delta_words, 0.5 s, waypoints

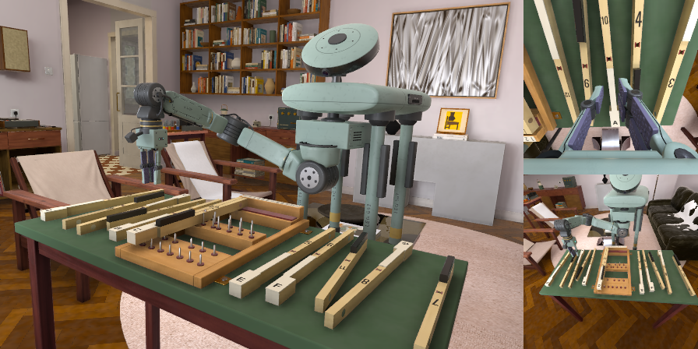R -320 229 1117, 2 100 1, -81 1 58, 24. Base. Camera 1229, 1 18 98, 100 -4 0

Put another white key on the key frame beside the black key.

R left 100 down 30 away 72 cw 1 tipleft 1
